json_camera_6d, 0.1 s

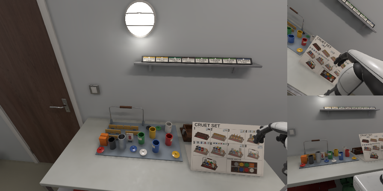R 526 238 507, 0 87 49, 8 -49 87, 117, tips 21 -4 177, 33 133 178, 9 137 178, -14 57 94, -30 56 85. Base. Camera 785, 0 -87 -49
{"arm": {"position": [0.526, 0.238, 0.507], "rotation": [-0.997, -0.040, 0.073, 0.083, -0.487, 0.869], "gripper": 0.117, "thumb": [0.021, -0.004, 0.177], "index": [0.033, 0.133, 0.178], "middle": [0.009, 0.137, 0.178], "ring": [-0.014, 0.057, 0.094], "little": [-0.030, 0.056, 0.085]}, "base": [0.000, 0.000, 0.000]}

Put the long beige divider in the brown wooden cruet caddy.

{"arm": {"position": [0.520, 0.199, 0.508], "rotation": [-0.997, -0.040, 0.072, 0.083, -0.488, 0.869], "gripper": 0.098, "thumb": [0.022, 0.007, 0.177], "index": [0.033, 0.121, 0.178], "middle": [0.009, 0.125, 0.178], "ring": [-0.014, 0.057, 0.094], "little": [-0.030, 0.056, 0.085]}, "base": [0.000, 0.000, 0.000]}
